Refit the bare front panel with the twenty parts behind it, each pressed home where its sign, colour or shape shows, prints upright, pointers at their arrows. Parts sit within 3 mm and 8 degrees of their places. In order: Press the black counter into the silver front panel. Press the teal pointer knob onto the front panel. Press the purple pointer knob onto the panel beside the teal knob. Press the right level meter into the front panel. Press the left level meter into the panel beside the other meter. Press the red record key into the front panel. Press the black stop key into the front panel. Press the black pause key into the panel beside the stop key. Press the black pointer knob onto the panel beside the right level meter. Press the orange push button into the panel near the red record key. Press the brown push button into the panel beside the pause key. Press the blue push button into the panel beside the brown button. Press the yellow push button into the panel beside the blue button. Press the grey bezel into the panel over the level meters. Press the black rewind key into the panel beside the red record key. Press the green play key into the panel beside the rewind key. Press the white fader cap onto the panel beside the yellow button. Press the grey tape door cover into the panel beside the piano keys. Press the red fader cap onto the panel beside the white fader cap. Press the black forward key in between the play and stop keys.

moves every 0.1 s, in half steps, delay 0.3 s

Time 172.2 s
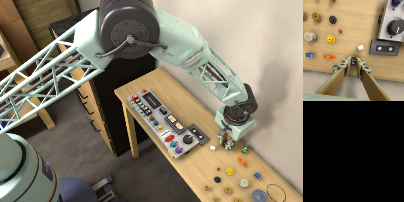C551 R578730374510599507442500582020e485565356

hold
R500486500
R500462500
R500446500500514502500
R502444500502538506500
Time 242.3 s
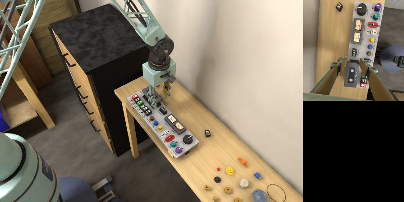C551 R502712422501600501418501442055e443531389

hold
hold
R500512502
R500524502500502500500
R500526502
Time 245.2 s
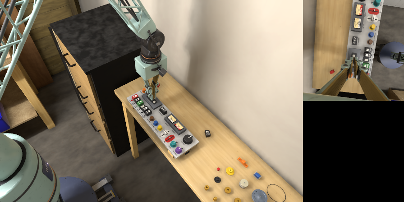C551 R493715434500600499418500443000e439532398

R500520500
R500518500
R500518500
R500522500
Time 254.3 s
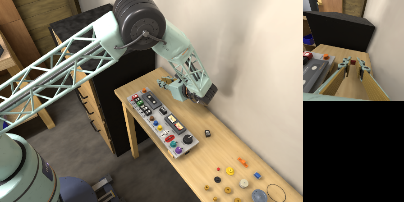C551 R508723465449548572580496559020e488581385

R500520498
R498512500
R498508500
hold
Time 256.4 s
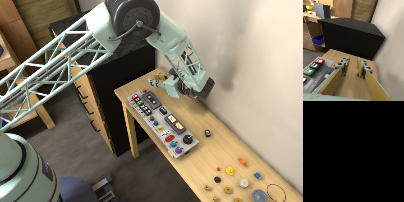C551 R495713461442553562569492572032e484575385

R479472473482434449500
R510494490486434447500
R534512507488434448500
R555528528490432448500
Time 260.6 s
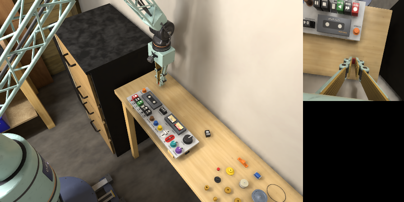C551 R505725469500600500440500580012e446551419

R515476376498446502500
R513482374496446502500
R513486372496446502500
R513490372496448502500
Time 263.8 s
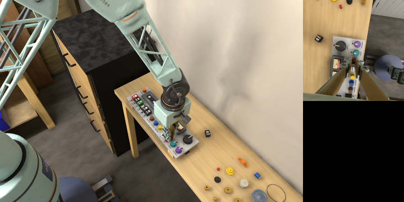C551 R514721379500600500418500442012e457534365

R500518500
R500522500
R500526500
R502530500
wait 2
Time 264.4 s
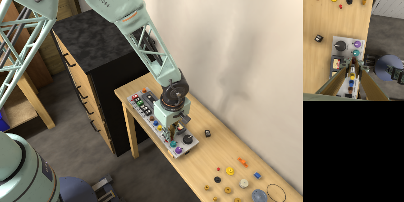C551 R514721379500600500418500442012e457534365

R500516500
R500504500502500500510
R500502500500500500508
hold
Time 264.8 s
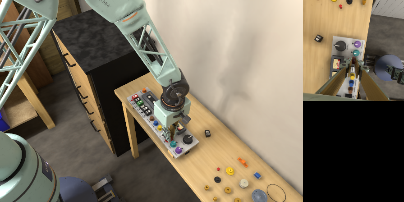C551 R514721379500600500418500442012e457534365

hold
R500496500
R500476500
R506456500500502500512
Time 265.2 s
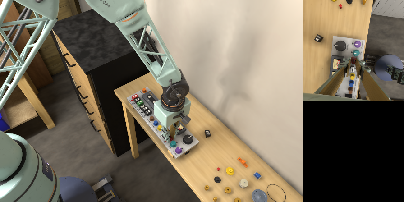C551 R514721379500600500418500442020e457534365

R534448507500512500500
R570456515500526500500
R593474519500530502500
R605488522500530502500
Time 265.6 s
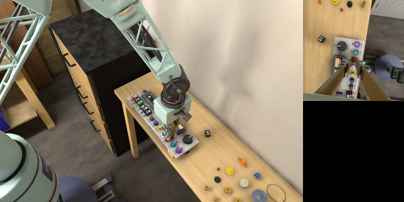C551 R515715379501600500418500443023e454532364

R611498524500530500500
R611502524500530498500
R599508520502528496500
R587514517502524496500
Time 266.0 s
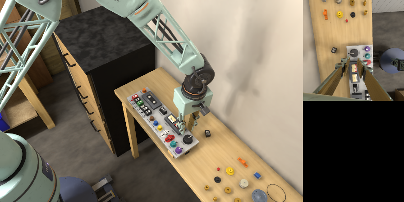C551 R535710383499600499407499462032e458535364

R568520514500520494500
R550522512500518494500
R526516507500512496500
R510510502502506496500
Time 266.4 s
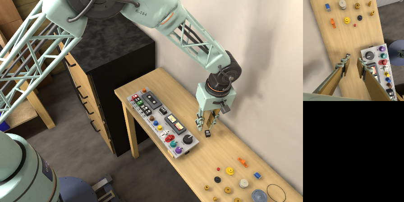C551 R555711387498600500402498481032e469547366

R500506502
hold
hold
R502518502
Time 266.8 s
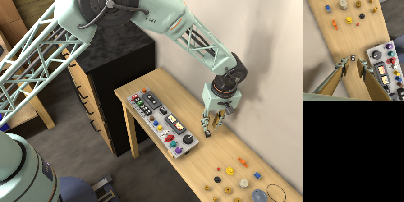C551 R560714388499600500401499488032e474553367

R502536502
R502548502
R502542502
R500532502
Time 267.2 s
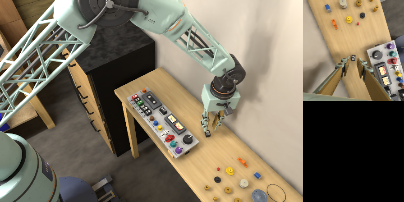C551 R560717388500600500401500488032e474553367

R500526500
R500518500
R500512500
hold
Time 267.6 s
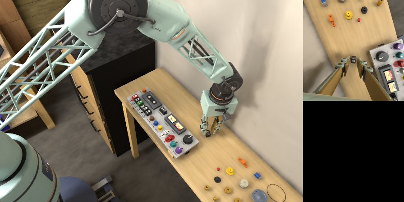C551 R560725389500600500401500488032e478558369

R500500500
hold
R500500500500500500479
hold
hold
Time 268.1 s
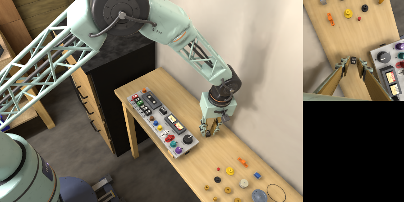C551 R560727389500600500401500488032e479559369

hold
hold
hold
hold
hold
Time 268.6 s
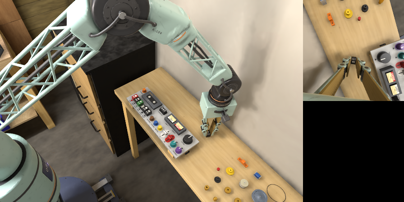C551 R560727389500600500401500488020e479559369

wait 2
R500476500
R496450502500504500500
R474428511500516500500
R447430524500530500500
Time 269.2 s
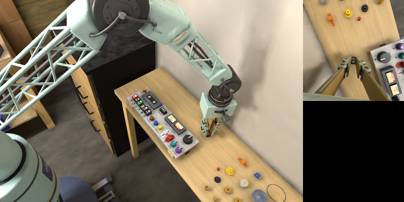C551 R560727389500600500401500488020e479559369

R419442537498538502500
R402458544498538504500
R394474548500538504500
R392480548500536504500
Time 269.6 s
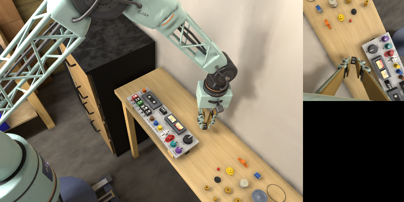C551 R552713392502600501400502504020e470549369

R392486548500536504500
R390492550502536506500
R390496550502536506500
R392498550502536506500
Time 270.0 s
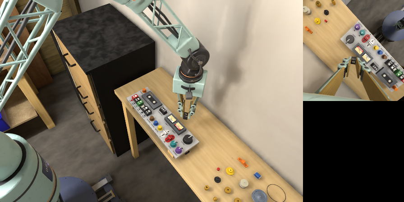C551 R530707402503600500405503531020e456536375

R390502550500536506500
R392506548502536504500
R400510544502534504500
R415514539502532504500
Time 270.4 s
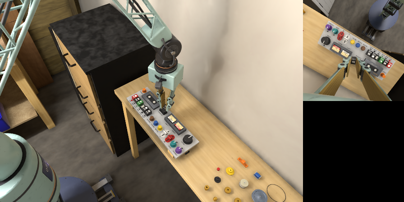C551 R507706413502600500417502556020e443528381

R435518532502530506500
R453520522502526504500
R474518511502516504500
R490512506502508504500
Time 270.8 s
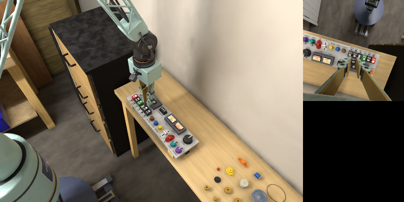C551 R487708422502600499433502574020e433523388

hold
R500502500500502502500
hold
hold
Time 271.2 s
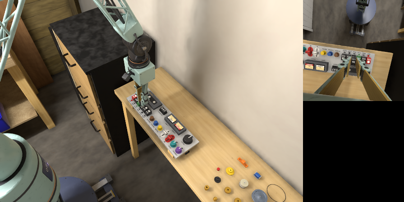C551 R482711424500600500442500581020e432524392

hold
R500510500
R500518500
R502522500500498498500
R500516500
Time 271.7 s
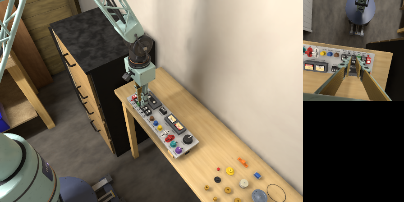C551 R482711424500600500442500582020e433525392

R500514500
R500512500
R500508500
hold
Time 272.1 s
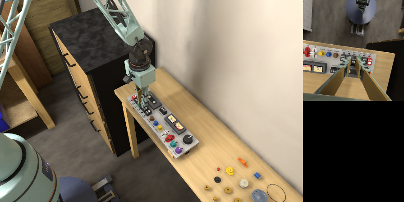C551 R482715424500600500442500581020e435527393

hold
R500498500
R500494500
R500484500
R500476500
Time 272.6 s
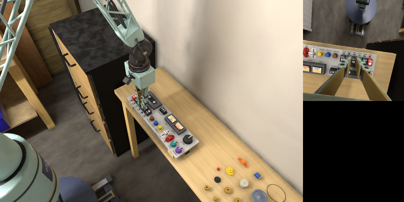C551 R482716424501600500442500581020e436527394

R500476500
R500484500
R500492500
hold
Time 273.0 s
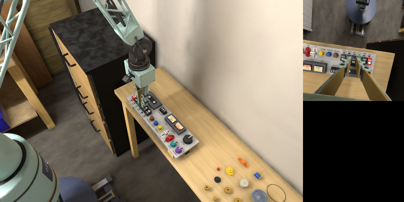C551 R482714424501600500442500581020e434526393

hold
hold
hold
hold
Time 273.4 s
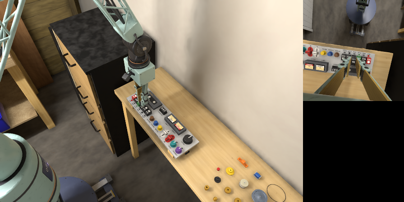C551 R482711424501600500442500581020e432524392

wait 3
R500510500500502502500
R500518500
R500522500
R500516500
R500514500
R500512500
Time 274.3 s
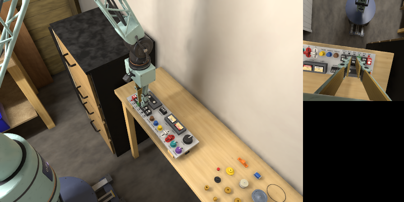C551 R482714424499600500442500582020e434526393

R498508500
hold
R500500500
hold
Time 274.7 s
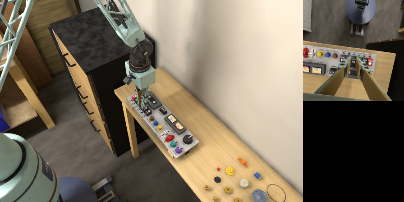C551 R482717424500600500442500582020e436528394

R500500500500500500510
R500500500500500500508
hold
hold
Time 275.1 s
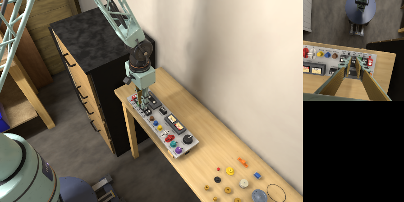C551 R482717424500600500442500582020e436528394

R500498500
R500492500
R500488500
R500490500
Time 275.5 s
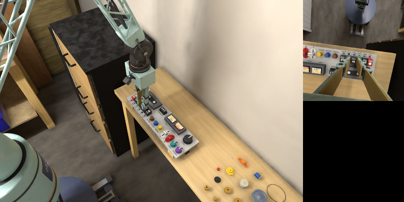C551 R482717424500600500442500582028e436528394

hold
hold
R500500500500500500472
hold
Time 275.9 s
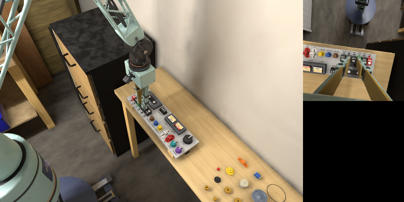C551 R482715424500600500442500582028e435527393

hold
hold
hold
hold
R500502500
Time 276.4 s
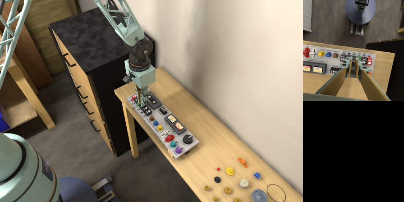C551 R482715424500600500442500582004e435527393

R500508500
R500516500
R500518500
R500518500
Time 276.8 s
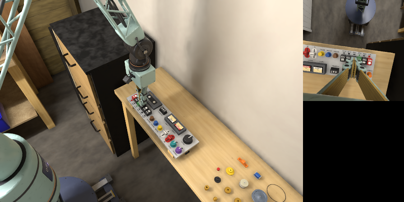C551 R482715424500600500442500582000e435527393

R500516500
R500522500
R500526500
R500532500
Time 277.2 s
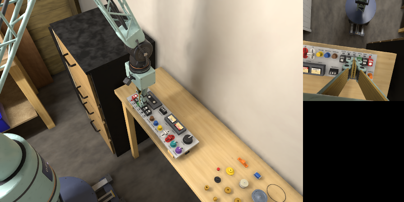C551 R482718424500600500442500582000e437528394

R500534500
R500538500
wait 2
R500514500
R500488500
R500450498
R502410494500500500540
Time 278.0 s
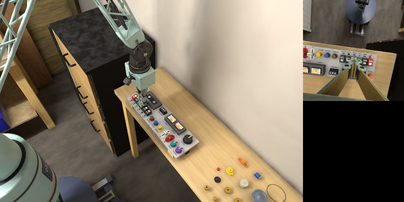C551 R482718424500600500442500582000e437529395

R507392486500500500540
R511392482500500502540
R513402478500500502540
R513414476500500502540
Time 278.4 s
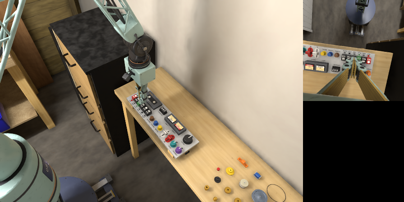C551 R482708424500600500442500582000e431523390

R513434478498500502540
R511452480498500502540
R509474486498500500540
R504488492498500500534
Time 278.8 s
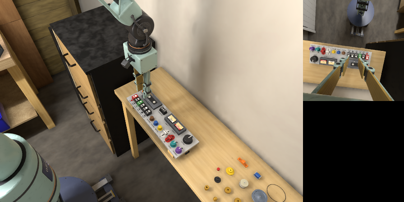C551 R485687419500600501442499582048e419512379

hold
R502498500
hold
R500500500
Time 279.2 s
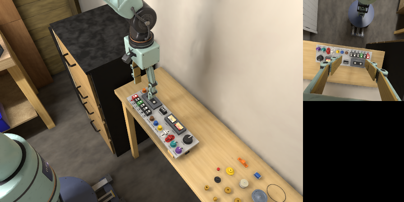C551 R486680416500600501442499582106e416510376

hold
hold
hold
hold
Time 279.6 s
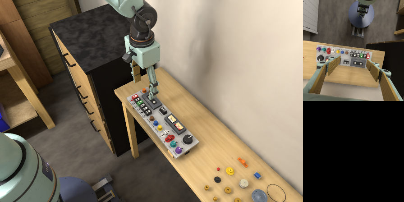C551 R486680416500600500442500582111e416510376

hold
hold
hold
hold
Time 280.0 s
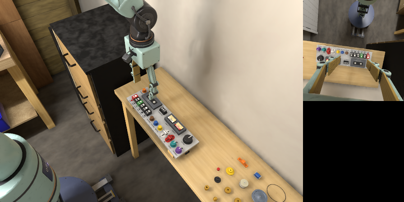C551 R486680416500600500442500582111e416510376

hold
hold
hold
hold
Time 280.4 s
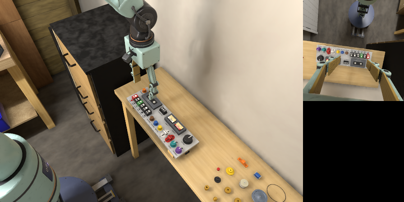C551 R486680416500600500442500582111e416510376

done
